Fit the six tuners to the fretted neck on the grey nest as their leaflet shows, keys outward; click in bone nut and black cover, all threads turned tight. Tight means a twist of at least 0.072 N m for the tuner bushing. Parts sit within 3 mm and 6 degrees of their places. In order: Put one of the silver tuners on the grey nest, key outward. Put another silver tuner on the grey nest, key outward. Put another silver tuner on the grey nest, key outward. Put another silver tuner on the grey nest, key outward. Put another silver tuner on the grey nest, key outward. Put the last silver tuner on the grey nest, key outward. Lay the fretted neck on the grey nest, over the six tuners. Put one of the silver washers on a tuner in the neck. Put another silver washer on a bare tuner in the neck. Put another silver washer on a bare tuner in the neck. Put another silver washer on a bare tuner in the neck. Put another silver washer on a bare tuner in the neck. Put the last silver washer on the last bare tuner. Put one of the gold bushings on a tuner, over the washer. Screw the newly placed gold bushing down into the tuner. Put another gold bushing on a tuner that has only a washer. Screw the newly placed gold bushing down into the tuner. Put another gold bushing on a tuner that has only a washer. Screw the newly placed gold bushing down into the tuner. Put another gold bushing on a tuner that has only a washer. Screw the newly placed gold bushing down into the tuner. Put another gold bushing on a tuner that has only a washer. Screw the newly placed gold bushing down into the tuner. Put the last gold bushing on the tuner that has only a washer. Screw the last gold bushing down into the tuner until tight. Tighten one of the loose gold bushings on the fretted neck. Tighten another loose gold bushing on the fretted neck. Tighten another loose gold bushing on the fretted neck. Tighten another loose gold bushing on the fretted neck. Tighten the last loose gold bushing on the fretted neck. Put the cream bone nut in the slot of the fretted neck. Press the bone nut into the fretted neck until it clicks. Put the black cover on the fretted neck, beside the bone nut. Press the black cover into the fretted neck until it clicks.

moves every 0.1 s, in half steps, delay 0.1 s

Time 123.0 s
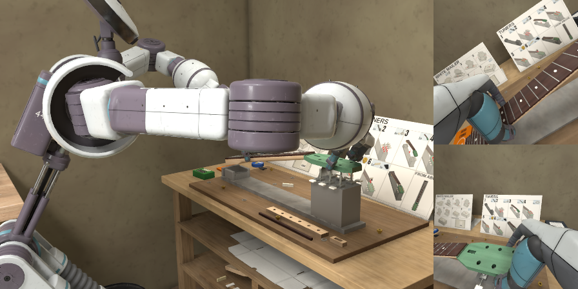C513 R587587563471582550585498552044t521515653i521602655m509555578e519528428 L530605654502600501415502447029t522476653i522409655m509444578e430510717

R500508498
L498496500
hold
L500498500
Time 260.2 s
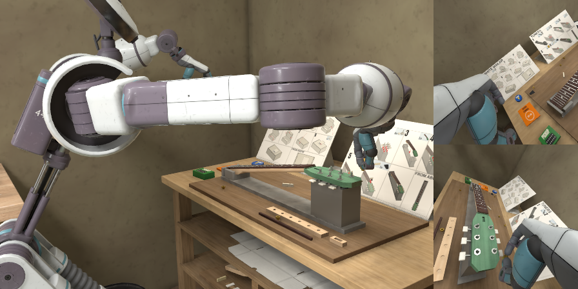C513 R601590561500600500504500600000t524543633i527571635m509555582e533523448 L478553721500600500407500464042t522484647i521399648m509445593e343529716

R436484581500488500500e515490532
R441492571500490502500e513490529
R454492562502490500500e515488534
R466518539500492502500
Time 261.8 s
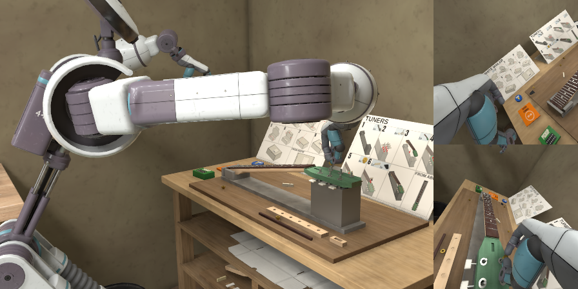C513 R585592580500600500492500600000t524543633i527571635m509555582e538522457 L478553721500600500407500464042t522484647i521399648m509445593e343529716

R500506500
hold
hold
hold
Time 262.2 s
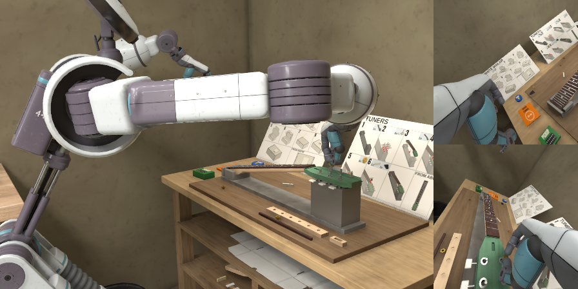C513 R585593581500600500492500600000t524543633i527571635m509555582e538523457 L478553721500600500407500464042t522484647i521399648m509445593e343529716

hold
R500510500t501505499i501495498m500501498
R500518500i501494497
R500522500m500501498
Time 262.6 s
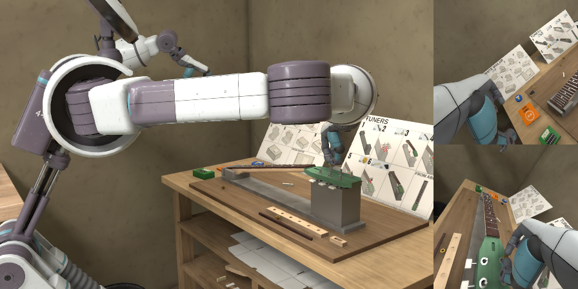C513 R585593581501600500492500600000t525543633i528571635m509555580e538523457 L478552721500600500407500464042t522484647i521399648m509445593e343529716

R502524500
R502526500t500505499m500500499e502500504
R504522498500504502500e500500500
R500518500500524502500t500504500i500498500m500500501e495486491
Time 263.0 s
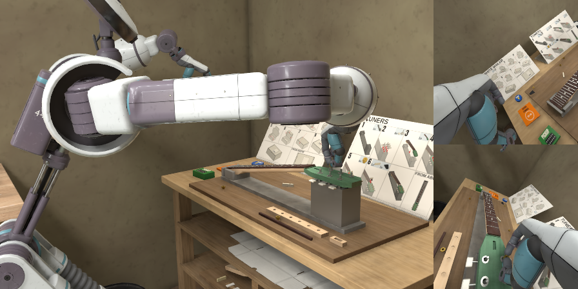C513 R585594580501600500492500600000t524543632i528570634m509556579e538523458 L478552720500600500407500464042t522484647i521399648m509445593e343529716

R498518498498546500500m500499503
R500516498498558500500
R500516498500560500500
R500516498500558500500t503504500m500500502
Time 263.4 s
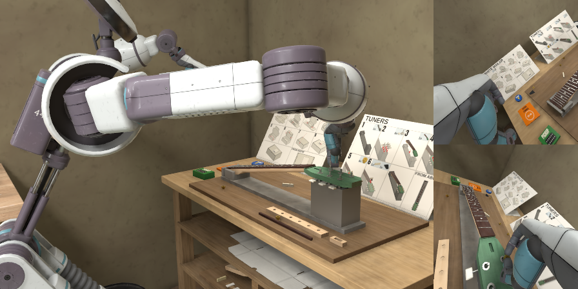C513 R585594580500600500525500597000t522543632i528570634m509555582e536517455 L477552721500600500407500464042t522484647i521399648m509445593e342529716

R500518498500556498500
R498518498500558498500e499508494
R498518498498562500500e504524498
R500516496498568500500
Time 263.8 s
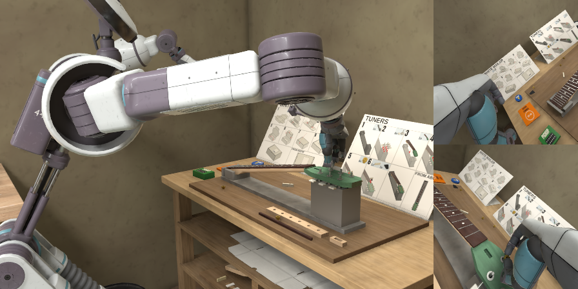C513 R584595580500600500563500578000t522543632i528570634m509555583e534512453 L477553721500600500407500464042t522484647i521399648m509445593e342529716

R500516498498574498500
R498516498498580498500e520498544
R498516500498588498500e527496561
R498516502498596498500e533496583
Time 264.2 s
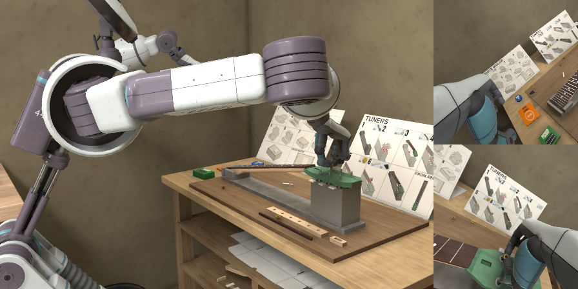C513 R584595579499600501594501533000t523544632i527571635m509555583e537514458 L477552720500600500407500464042t522484647i521399648m509445593e343529716

R498516502496602498500e535498598
R498516504496604500500e534500612
R497514506494592499500t502502500i500498499e531502605
R498516504494556499500t501500500i500499500
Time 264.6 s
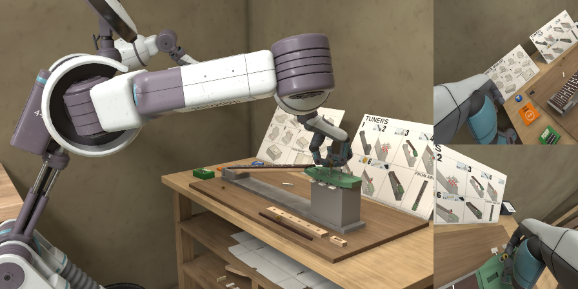C513 R583595579499600503592501462000t521544631i527571635m509555583e543513475 L477552721500600500407500464042t522484647i521399648m509445593e343529716

Ri500501500
Rt501499500
Rt500499500
Rt500498500i500501499
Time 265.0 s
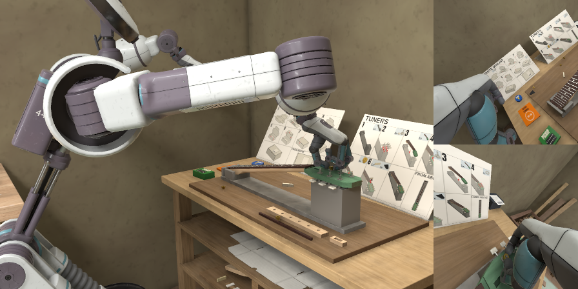C513 R583597579500600501585501448001t522543631i527573635m509555583e545514483 L478553721500600500407500464042t522484647i521399648m509445593e343529716

Rt500497500i500502499
Ri500503499
Rt500499500
R500500500t501501501i500502501m500500503
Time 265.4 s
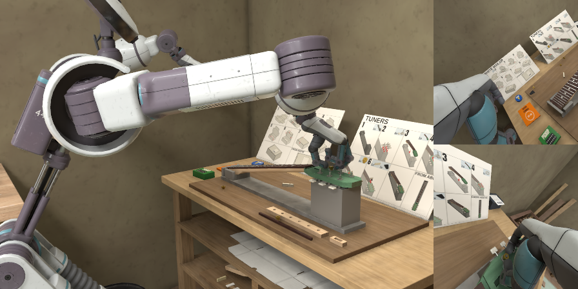C513 R583597579500600500585500448005t522540631i527575634m509555583e545514483 L478553721500600500407500464042t522484647i521399648m509445593e343529716

R500498500500480500500t502501502i499500501m500499509
R504494502500440500500t503503501i500498500m500499507e485494440
R506494501500410500500t502500501i500499500m499500506e476494411
R504496498502398500500
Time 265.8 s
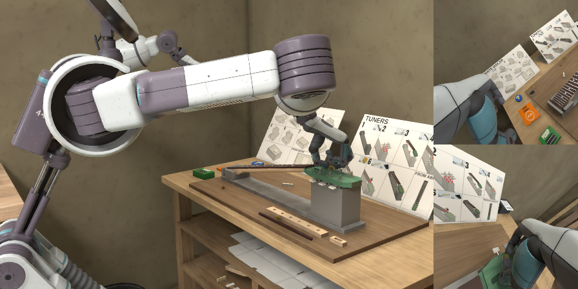C513 R584596580500600499596500473002t524542633i527575635m509554591e544513479 L478553721500600499407500464042t522484647i521399648m509445593e343529716

R502498498502400502500e467506401
R504500498504406502500
R504498502504412500500e472502435
R504502500504422502500e478490456
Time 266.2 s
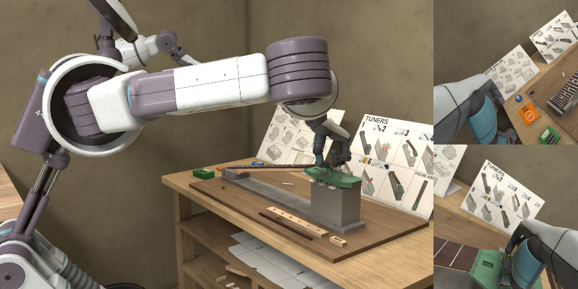C513 R584596579500600498590501543003t525541633i527575635m508554593e538514461 L478552720500600500407500464042t522484647i521399648m509445593e342529716

R502500500504430502500
R502498500504434502500
R502502500504438502500
R504500502504442502500
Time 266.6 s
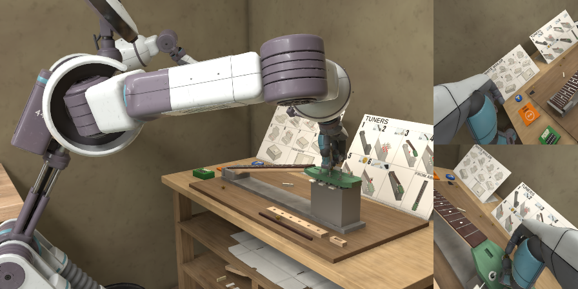C513 R584596580500600498558501582003t525541633i527575635m508554593e535513454 L478553721500600500407500464042t522484647i521399648m509445593e342529716

R504500504504442502500t499502500i500498500e504544496
R502500504502440502500t499504500i500495500e510578501
R500500502502438502500e511588507
R500504500502454502500t501500500i500495500
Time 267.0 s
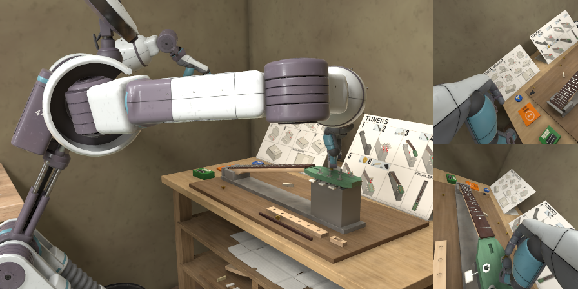C513 R585596581500600499518501598000t524543633i527572635m508554593e536522454 L478553721500600500407500464042t522484647i521399648m509445593e342529716

Rt500499500i500499500
R500502500500512500500t500502498i500498498m500500498
R498500498500542500500t500506497i501496497m501499496
R498500496500560500500
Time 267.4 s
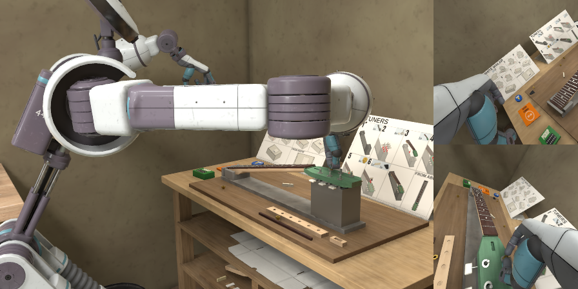C513 R585596581500600500512500599000t524543633i527571635m508554592e537529455 L478553721500600500407500464042t522484647i521399648m509445593e343529716

R498500496500564500500t501507498i501494498m500500496e490468483
R498500498500562498500i501494497m500500496e494460495
R498500498500560498500i501493497m500500496
R498502498498564498500m500500496e503478512
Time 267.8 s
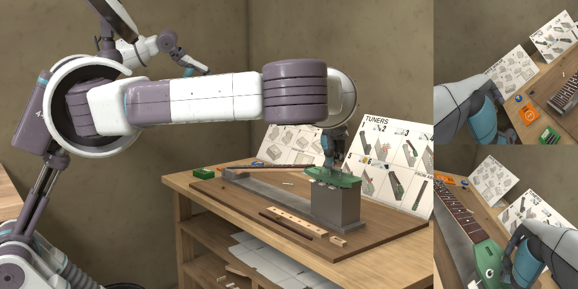C513 R585596580500600500555500584000t524544633i527571636m509554587e535522452 L478553721500600500407500464042t522484647i521399648m509445593e343530716

R498502498498568500500
R498502498500572498500m500500496 L500500500
R496502498498582498500e520492544
R496502498498590498500m500501497
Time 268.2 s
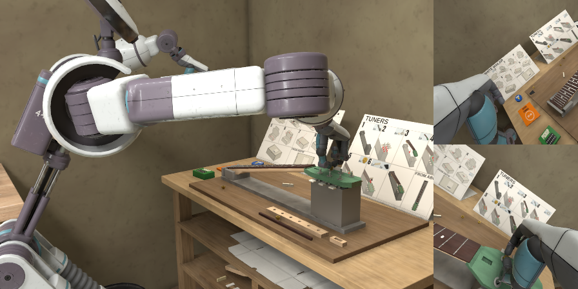C513 R584596579499600501589500546000t524544633i527571636m509554582e536520455 L478553721500600500407500464042t522484647i521399648m509445593e343529716

R496502500496596498500e533490583
R496504502496600498500
R496502502496602498500m500501499e532494607
R496502502496588500500t501504498i501496498 Le498500500
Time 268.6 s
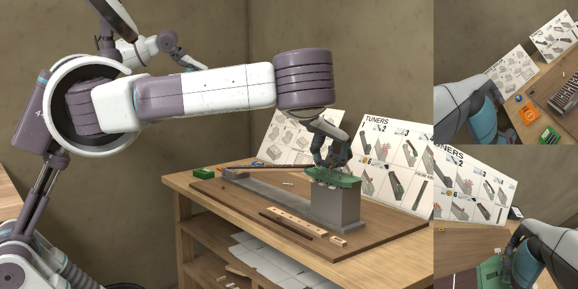C513 R584596579500600502597501477000t524544633i527571636m509555580e542519470 L478553721500600500407500464042t522484647i521399648m509445593e343529716

R496502502494552499500t500501500i500499500m500499500
R498506500494504499500t500499500i500501500m500499501
R502500498498448500500e488490457
R502502496500412502500t500498500i500501500
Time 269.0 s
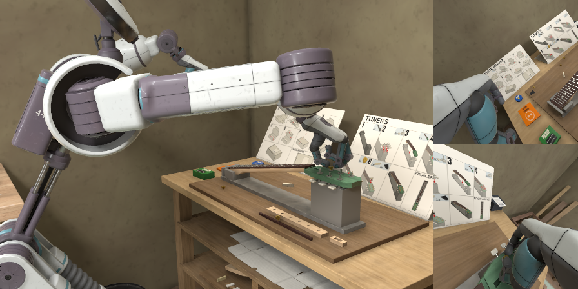C513 R584596580500600500589500455000t524544633i527572636m509554580e545519481 L478553721500600500407500464042t522484647i521399648m509445593e343529716

R500500496500398502500t500498500i500502500e469500399
R502500498502398500500t500497500i499503500
R504498500504402500500t500498500e466506413
R504500500504410502500t500499500i500502500m500500506e470498431
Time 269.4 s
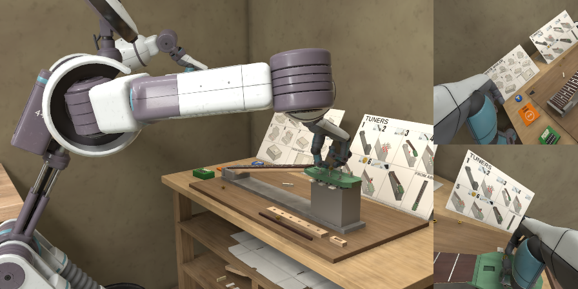C513 R584596579500600498597501526003t524541633i526575636m509554580e540519464 L478552721500600500407500464042t522484647i521399648m509445593e342529716

R504498502504418500500m500500507e478488454
R502500502504426502500m500499509
R502498500504432502500t500501500m500500507
R504500500504436502500
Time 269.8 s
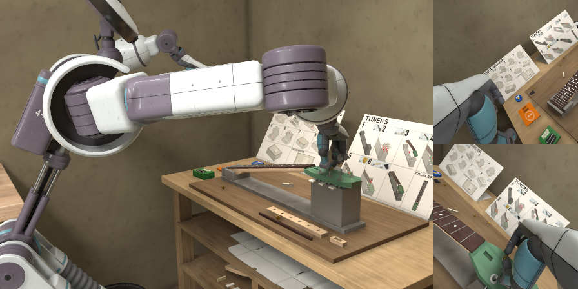C513 R584596580500600498566501575004t524540633i527576636m509554589e535517454 L478552721500600500407500464042t522484647i521399648m509445593e343529716

R504500502504440502500m500501502
R502498504502440502500t500503500i500496500m500500501
R500500504502438502500t500505500i500494500e511562511
R500500504502438502500i501494500e513578515
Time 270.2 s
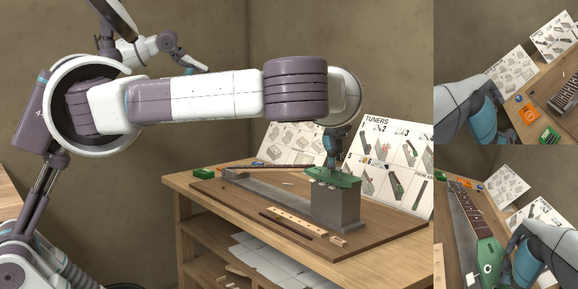C513 R585596580501600499527501596001t524543633i527574636m509554592e535521453 L478552721500600500407500464042t522484647i521399648m509445593e343529716

R500504502502458502500t500504500i501494500
R502502500502486502500t500503500i500499499
R500502498500520502500t500498500i500498499
R500504496498548500500t500501498i501495497m500500499
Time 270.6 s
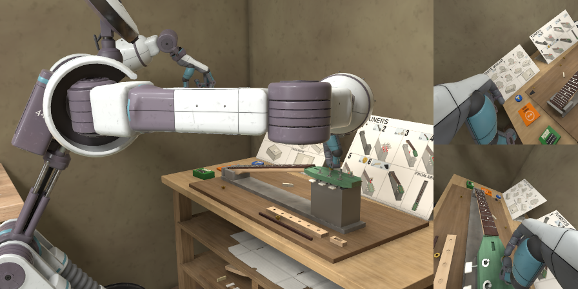C513 R585595581500600500506500600000t524546633i527571637m509554593e537531455 L478552721500600500407500464042t522484647i521399648m509445593e343529716

R498502496500560500500t500503498i501492496m500500496
R498502496500562500500t501505498i502492496e491464487
R498502496500562500500m500500496e494458495
R498502496500564498500m500500496
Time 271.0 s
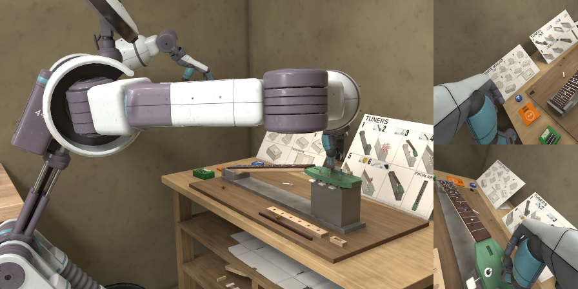C513 R585596580499600499546501589000t523546632i528570636m509554589e535526452 L478552721500600500407500464042t522484647i521399648m509445593e343529716

R496502496500566498500m500500496
R496502496500570498500m500500496
R498502498498578498500e517496534
R496504498498586498500m500500496e525492557
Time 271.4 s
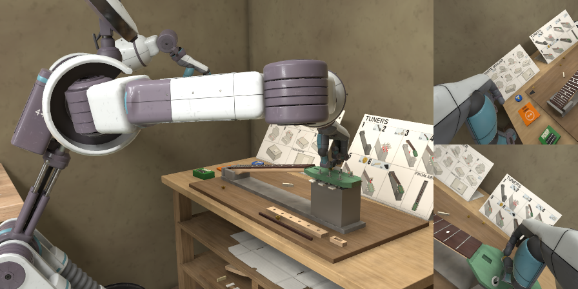C513 R584596579499600501583500556000t523546633i528569636m509554584e535523453 L478552721500600500407500464042t522484647i521399648m509445593e342529716

R496502500498594498500
R494502499498598498500e532490585
R494502501496600500500t503506497i500493496m500501498
R494502501496604500500t503505498e534500614
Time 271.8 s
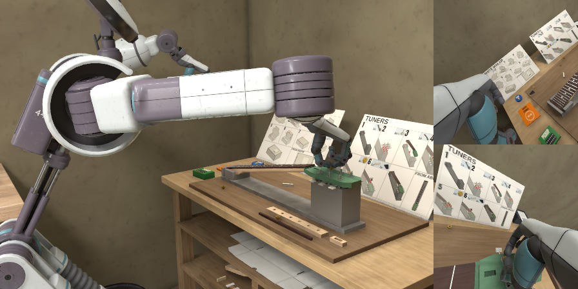C513 R584596579499600502600501490000t523546633i528569636m509554580e541521465 L478552721500600500407500464042t522484647i521399648m509445593e343529716

R494502503496580500500t501503499i501497499m500501500
R496502504494538497500t499500500i501500500m500499501
R498502502496512500500t500499500i501501500
R498502500i500501500
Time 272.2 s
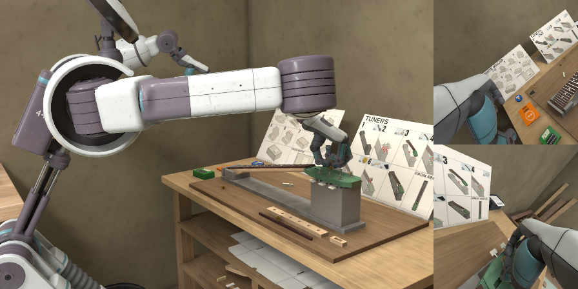C513 R583596579500600501585500447000t523546632i528570636m509555580e545522481 L478553721500600500407500464042t522484647i521399648m509445593e343529716

Rt500498500i500501500
Rt500497500i500502500
Rt500494501i500505500
Rt500494500
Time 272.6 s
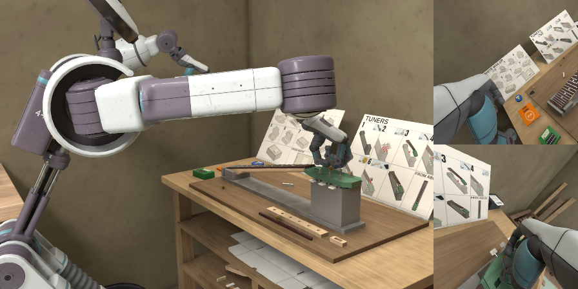C513 R583596579500600500585500447000t523544632i528572636m509554580e546522482 L478552721500600500407500464042t522484647i521399648m509445593e343529716

Rt500497500i499504499m500500504
R500500498500490500500t501501500i499501499m500500507
R502502500500452500500m500500508e488490455
R502504500500416500500m500500507
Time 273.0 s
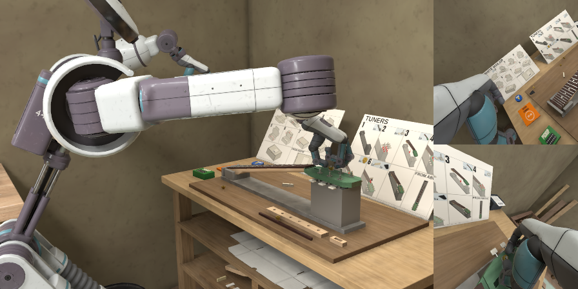C513 R583596579500600500588500453005t524540633i527576635m509554586e546522481 L478553721500600500407500464042t522484647i521399648m509445593e343529716

R502502498502400500500i499500500m500500505e471500405
R500504498502400502500
R502500500504402502500m500501502e466506411
R504498502504406500500e467498423
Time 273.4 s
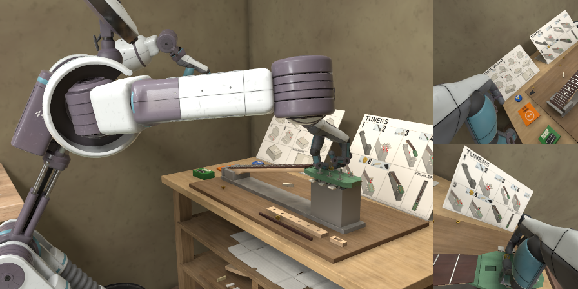C513 R583597579499600498598501522004t524541633i526576635m509554592e540522464 L478552720500600500407500464042t522484647i521399648m509445593e343530716

R504498500504416500500e473488443
R504502498504426502500
R504506498504432502500t499500501
R506500501504436502500e493504485
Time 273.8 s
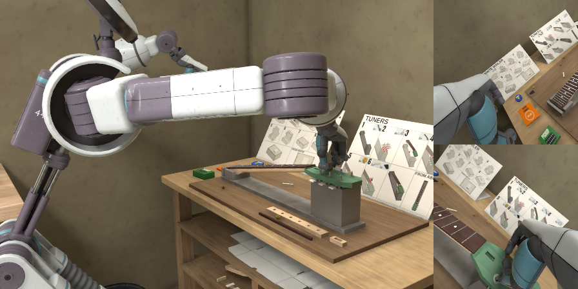C513 R584597580500600498568501573004t524541633i526576635m509555593e536520454 L477553721500600500407500464042t522484647i521399648m509445593e343529716

R504498502504438502500
R504498504504440502500t500503500i500497500
R502500504502440502500t500505500i500495500
R502500504502438502500
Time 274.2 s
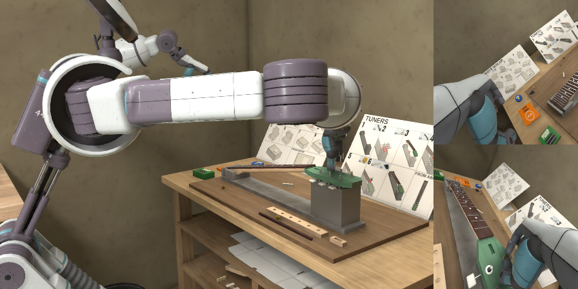C513 R585597580501600499530501595002t524542634i527574635m509555593e535522452 L478552721500600500407500464042t522484647i521399648m509445593e343529716

R502500504502452502500t500499499i501495500
Rt500500499i500499500
R502502502500510502500t500503498i500498499m500500499
R500502500500538502500t500505498m500500496
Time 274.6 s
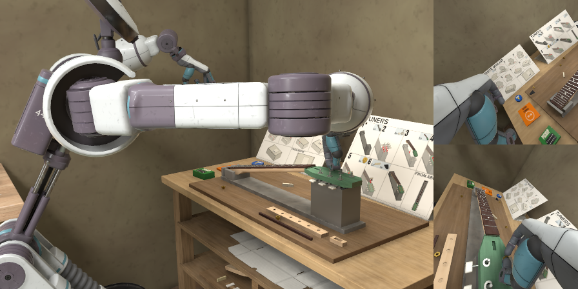C513 R585596581500600500504500600000t524542633i527571635m509555593e537528455 L478553721500600500407500464042t522484647i521399648m509445593e343529716

R500500498500556500500
R500500498500562498500m500500496
R500502498500562498500i501497498m500500496
R498502498500560498500t501505499i501496498m500500496
